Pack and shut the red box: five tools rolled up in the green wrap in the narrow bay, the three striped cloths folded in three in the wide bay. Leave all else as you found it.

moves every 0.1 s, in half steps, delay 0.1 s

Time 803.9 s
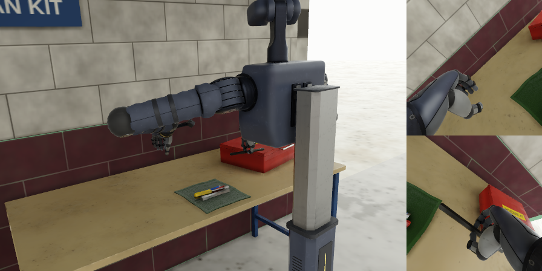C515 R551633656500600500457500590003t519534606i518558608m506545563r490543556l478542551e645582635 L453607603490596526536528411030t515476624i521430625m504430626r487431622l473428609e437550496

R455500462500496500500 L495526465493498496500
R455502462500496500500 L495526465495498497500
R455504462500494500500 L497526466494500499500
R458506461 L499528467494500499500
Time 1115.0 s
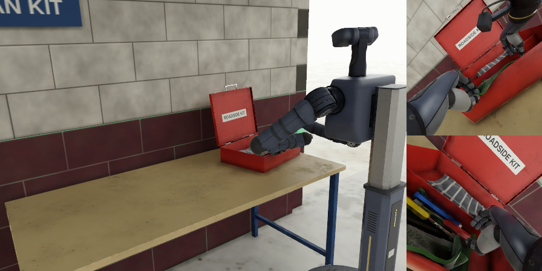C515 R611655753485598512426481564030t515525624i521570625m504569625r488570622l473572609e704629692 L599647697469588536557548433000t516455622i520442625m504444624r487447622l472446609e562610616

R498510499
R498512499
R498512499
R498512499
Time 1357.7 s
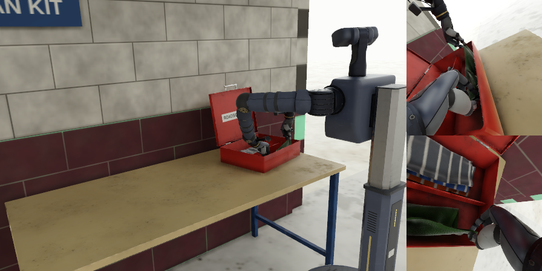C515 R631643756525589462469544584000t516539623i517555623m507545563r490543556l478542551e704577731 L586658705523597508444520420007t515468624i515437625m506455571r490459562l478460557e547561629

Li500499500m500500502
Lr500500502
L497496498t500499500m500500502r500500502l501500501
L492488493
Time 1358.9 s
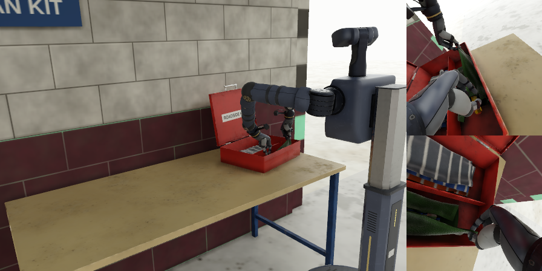C515 R631643756525589462469544584000t516539623i517555623m507545563r490543556l478542551e704577731 L589649708516598486432501427004t515466623i516438624m506457573r490460565l479461559e555550639

L535502528477514515500e560504559
L535502528478514513500e561512555
L531502526481514512500e553520543
L528500524484512511500e549522536
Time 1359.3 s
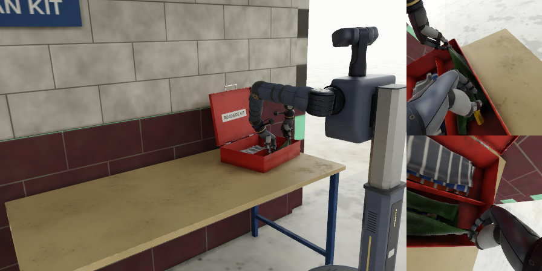C515 R631643756525589462469544584000t516539623i517555623m507545563r490543556l478542551e704577731 L595649713504595469425482436009t515470624i515436626m506457574r490460566l479461560e568550652

L525502517485510510500e543526530
L518500513489508507500e531520518
L510500506
L503500502499502502500
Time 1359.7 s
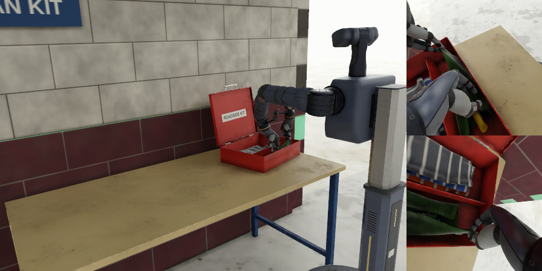C515 R631643756525589462469544584000t516539623i517555623m507545563r490543556l478542551e704577731 L600649716495591460423471443009t515470624i515436626m506457574r490460566l479461560e577555658

hold
hold
hold
hold
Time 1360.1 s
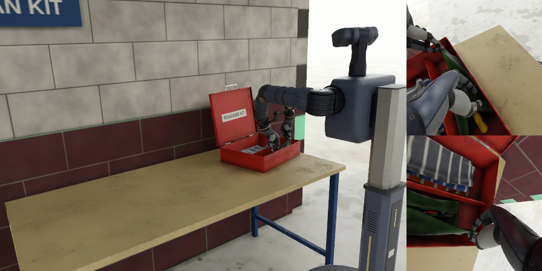C515 R631643756525589462469544584000t516539623i517555623m507545563r490543556l478542551e704577731 L600649716495591460423471444009t515470624i515436626m506457574r490460566l479461560e578556659

hold
hold
hold
hold
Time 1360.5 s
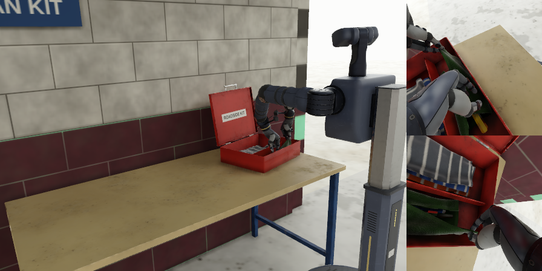C515 R631643756525589462469544584000t516539623i517555623m507545563r490543556l478542551e704577731 L600649716495591460423471444009t515470624i515436626m506457574r490460566l479461560e578556659

hold
hold
hold
L494494499502492501500t500496500i500504500
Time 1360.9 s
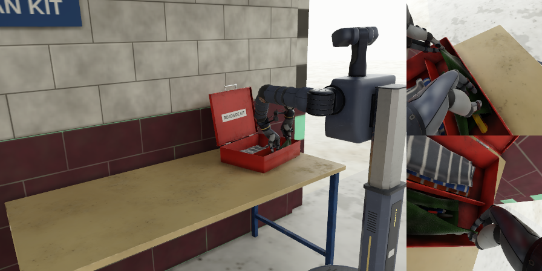C515 R631643756525589462469544584000t516539623i517555623m507545563r490543556l478542551e704577731 L600649716495591460423471444009t515470624i515436626m506457574r490460566l479461560e578556659

L488486497504486500500t500495500i500506500e474480482
L480478495507480500500t500495500i501506500e459474471
L476474493510474499500t500496500i501507500e451470464
L476472493510472499500t500496500i501506500e453470462
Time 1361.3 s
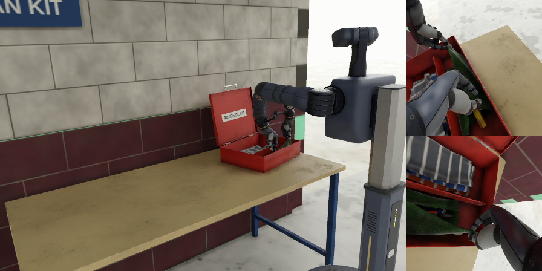C515 R631643756525589462469544584000t516539623i517555623m507545563r490543556l478542551e704577731 L597646716499593463430473434001t515465624i516442626m506457574r490460566l479461560e573552656

L478472494509474501500t500496500i501507499e459474464
L480476495509476501500t500496500e465476465
L481480496509480501500t500496500e470480468
L486484496506486501500t500498500i500501500e478488478
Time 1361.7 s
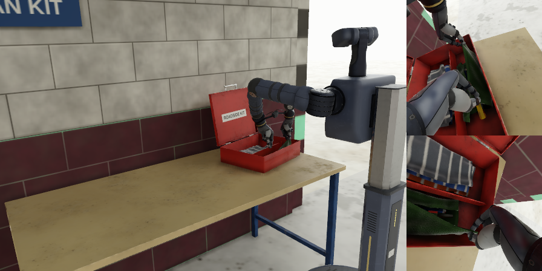C515 R631643756525589462469544584000t516539623i517555623m507545563r490543556l478542551e704577731 L592640715505595470444478420000t515461625i517448625m506457574r490460566l479461560e564546648

L490490497503490499500t501491497i501509497m500500499r500500499l500500499e486494485
L496496500503494499500t501490496i502511496m500500497r500500497l500500497e492498490
Lt501488495i502513495l501500497
Lt501496499i501505499m500500497r500500497l501499497
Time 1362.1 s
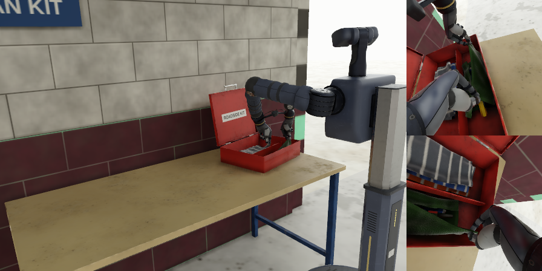C515 R631643756525589462469544584000t516539623i517555623m507545563r490543556l478542551e704577731 L591639715507596473450481416000t515459624i517449625m506457572r490460564l478461558e560544644

Lt501497499i501504499m500500497r500500497l501499498
Li501504499m500500497l500499498
L498500496r500499498
L492498490503500499500
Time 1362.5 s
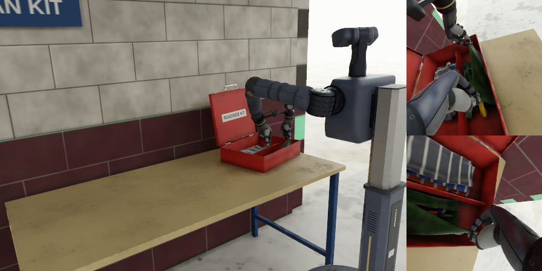C515 R631643756525589462469544584000t516539623i517555623m507545563r490543556l478542551e704577731 L591639715507596473449481416000t515461624i517449625m506457568r490460561l479460555e560544644

L481498484507498500500r500499500
L474498477512498500500
L469498470514498499500
L468496467517496499500i500503499
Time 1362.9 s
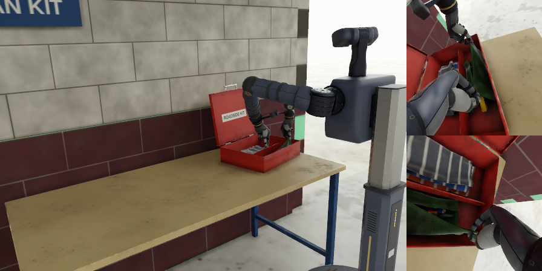C515 R631643756525589462469544584000t516539623i517555623m507545563r490543556l478542551e704577731 L586638711508598480450486414000t515461624i517449625m506457568r490459560l479459554e556543639

L468498467516496500500
L471498471514498499500t500496498i501503499
L475498476512498500500
L480500483507498500500
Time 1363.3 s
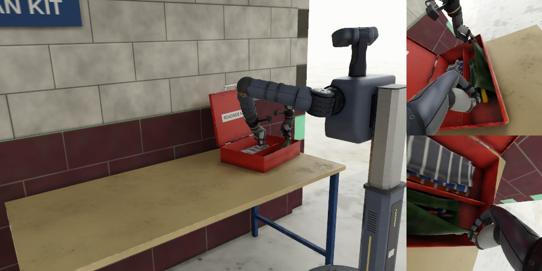C515 R631643756525589462469544584000t516539623i517555623m507545563r490543556l478542551e704577731 L580638705509599492452497412000t515461624i517450625m506457568r490459560l479459554e548543628

L487498490505500499500
L494500494i500501499
L499500497
hold
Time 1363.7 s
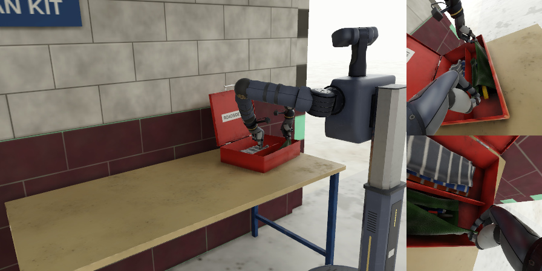C515 R631643756525589462469544584000t516539623i517555623m507545563r490543556l478542551e704577731 L577638703509599495453500412000t515462624i518451625m506457568r490459560l479459554e545544623

hold
L501500498509496501500t500495499
L499500497518494501500i500499500
L499500495524492503500t500495498
L501502494528492503500t500496498m500500501l500501501
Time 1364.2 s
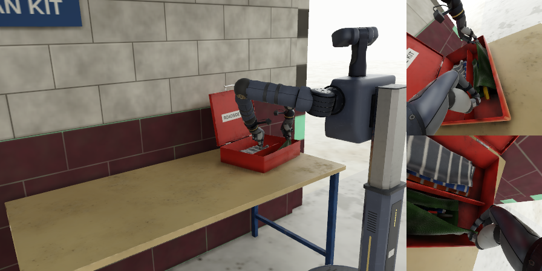C515 R631643756525589462469544584000t516539623i517555623m507545563r490543556l478542551e704577731 L577638703509600501455505411000t515462624i518451625m506457568r490459560l479459554e544544621

L501502494530490504500r500500501
L500502496530490504500
L502502497531492502500t500495499
L501504494531490502500
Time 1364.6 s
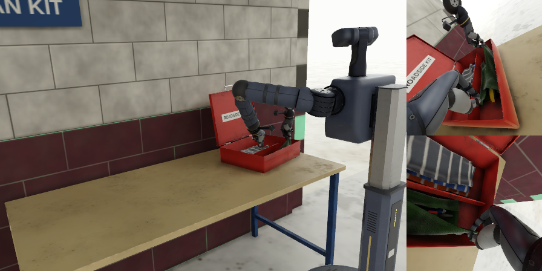C515 R631643756525589462469544584000t516539623i517555623m507545563r490543556l478542551e704577731 L577638703505597524461524411000t515463624i518451625m506457569r490459561l478460555e542545615

L502504497524486503500m500500499r500500499e494522487
L504504498512482503500e501508505
L504508500501476503500t500496498
L503510502493472503500e517476542
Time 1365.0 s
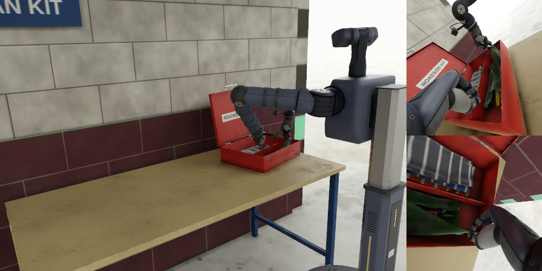C515 R631643756525589463469544584000t516539623i517555623m507545563r490543556l478542551e704577731 L577639703500592540469538413000t514462624i518451625m506457568r490459561l478460555e540550611

L502510504489470503500e518482543
L502512501489468503500e519488542
L502512501489468503500e519496539
L501510503488470500500i500498500e516500533
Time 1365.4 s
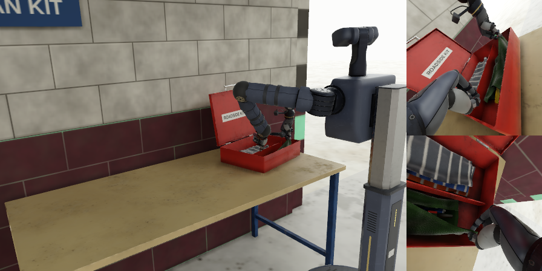C515 R631643756525589462469544584000t516539623i517555623m507545563r490543556l478542551e704577731 L577641703490594533489532406000t514463623i518451625m506457568r490459560l478460555e544546620

L501514503485476491500e508504518
L499520502482480483500e504510509
L498524503482482480500e501514505
L496524502482482480500i500498500e504514509
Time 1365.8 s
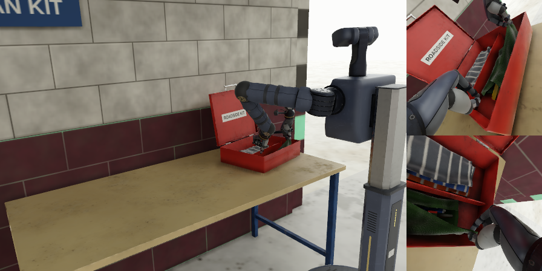C515 R631643756525589462469544584000t516539623i517555623m507545563r490543556l478542551e704577731 L577645703490597520509521403000t514463623i518451625m506457568r490459560l478460555e546547625

L495522504482482480500e504510509
L498522503483482481500t500496499i500498500e504512509
L500524504485484482500i500498500e502518508
L498528503486486485500i500498500e502522508
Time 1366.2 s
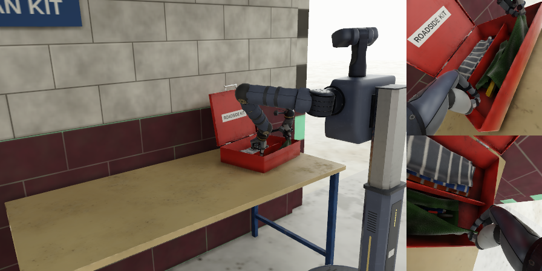C515 R631643756525589462469544584000t516539623i517555623m507545563r490543556l478542551e704577731 L577650703503600506524505403000t514463623i518451625m506457568r490459560l478460555e546550626

L499534502492492490500i500498500e499536502
Re500506500 L501540498i500498500e495550492
L501538498i500498500e494552487
L500532500i500498500e495550485
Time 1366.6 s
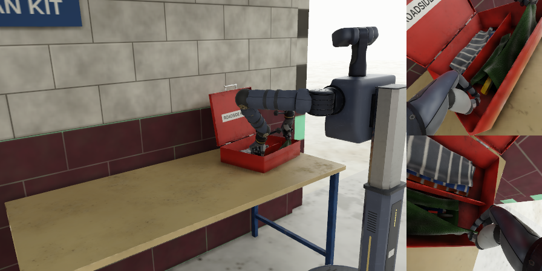C515 R631643756525589462469544584000t516539623i517555623m507545563r490543556l478542551e704577731 L577658703511599500530497405000t514463624i518451625m506457568r490459560l478460555e546558627

L498526499i500498500e497540489
L498518499i500498500e497526489
Li500498500e499512495
L498504499i500498500
